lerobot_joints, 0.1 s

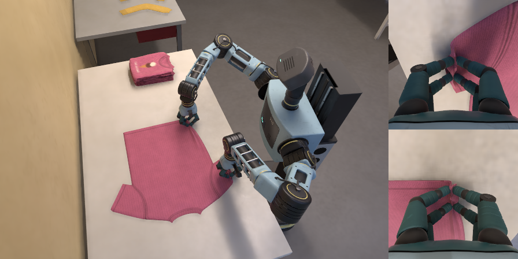R joints 119 38 -115 103 -69 80 47, 464 -144 13, 1 0 -100, -98 -19 -1, 2, tips 19 -12 127, 19 6 125, -19 7 126, -19 -9 126. L joints 139 51 -125 138 -65 74 86, 314 157 13, 0 -1 -100, 98 20 0, 0, tips 19 11 127, 19 -5 125, -19 -8 126, -19 8 126. Torso joints 486. Base. Camera 514 731 1057, -6 -62 -78, -100 10 0
{"right_j1.pos": 119.4, "right_j2.pos": 38.1, "right_j3.pos": -114.9, "right_j4.pos": 102.8, "right_j5.pos": -69.2, "right_j6.pos": 79.6, "right_j7.pos": 46.6, "right_grip.pos": 2, "right_thumb_x.pos": 18.6, "right_thumb_y.pos": -11.8, "right_thumb_z.pos": 127.1, "right_index_x.pos": 18.6, "right_index_y.pos": 6.1, "right_index_z.pos": 125.3, "right_middle_x.pos": -18.6, "right_middle_y.pos": 7.2, "right_middle_z.pos": 125.9, "right_ring_x.pos": -18.6, "right_ring_y.pos": -9.2, "right_ring_z.pos": 126.5, "left_j1.pos": 139.2, "left_j2.pos": 51.3, "left_j3.pos": -124.8, "left_j4.pos": 138.2, "left_j5.pos": -65.4, "left_j6.pos": 73.6, "left_j7.pos": 85.6, "left_grip.pos": 0, "left_thumb_x.pos": 18.6, "left_thumb_y.pos": 10.6, "left_thumb_z.pos": 126.8, "left_index_x.pos": 18.6, "left_index_y.pos": -5.5, "left_index_z.pos": 124.7, "left_middle_x.pos": -18.6, "left_middle_y.pos": -7.6, "left_middle_z.pos": 126.0, "left_ring_x.pos": -18.6, "left_ring_y.pos": 7.5, "left_ring_z.pos": 126.0, "t1.pos": 486.5, "forward.pos": 0.0, "left.pos": 0.0, "turn_left.pos": 0.0}

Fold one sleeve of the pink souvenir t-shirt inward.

{"right_j1.pos": 119.0, "right_j2.pos": 37.7, "right_j3.pos": -114.9, "right_j4.pos": 102.1, "right_j5.pos": -69.2, "right_j6.pos": 79.5, "right_j7.pos": 46.4, "right_grip.pos": 0, "right_thumb_x.pos": 18.6, "right_thumb_y.pos": -6.9, "right_thumb_z.pos": 126.6, "right_index_x.pos": 18.6, "right_index_y.pos": 0.6, "right_index_z.pos": 124.3, "right_middle_x.pos": -18.6, "right_middle_y.pos": 0.8, "right_middle_z.pos": 123.9, "right_ring_x.pos": -18.6, "right_ring_y.pos": -1.2, "right_ring_z.pos": 124.6, "left_j1.pos": 138.8, "left_j2.pos": 51.1, "left_j3.pos": -125.0, "left_j4.pos": 137.8, "left_j5.pos": -65.7, "left_j6.pos": 73.4, "left_j7.pos": 85.3, "left_grip.pos": 0, "left_thumb_x.pos": 18.6, "left_thumb_y.pos": 6.1, "left_thumb_z.pos": 126.8, "left_index_x.pos": 18.6, "left_index_y.pos": -0.5, "left_index_z.pos": 124.8, "left_middle_x.pos": -18.6, "left_middle_y.pos": 0.3, "left_middle_z.pos": 124.0, "left_ring_x.pos": -18.6, "left_ring_y.pos": -0.4, "left_ring_z.pos": 124.1, "t1.pos": 486.6, "forward.pos": 0.0, "left.pos": 0.0, "turn_left.pos": 0.0}
